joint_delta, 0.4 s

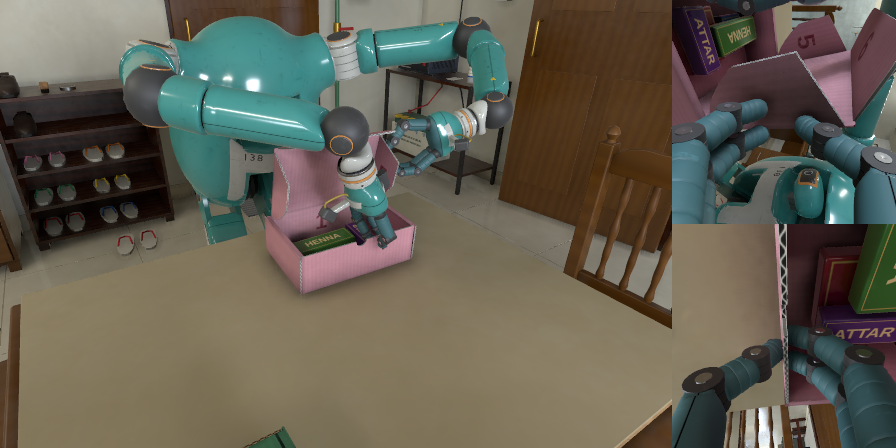R joints 113 37 -83 68 -66 68 49, 578 35 79, -10 38 -92, -100 -3 9, 0, tips 0 -7 144, 12 7 146, -12 7 147. L joints 108 82 -97 98 0 60 -107, 472 125 191, -19 -93 -31, -7 -30 95, 20, tips 0 17 143, 12 -21 147, -12 -20 147. Torso joints 387. Base. Camera 1155 -372 475, -78 43 -46, 48 88 0

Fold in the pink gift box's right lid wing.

R495495496498498497499500t500521488i500483492m500479490 L535386500442471603501507t500507503i500500500m500500500 B500500500
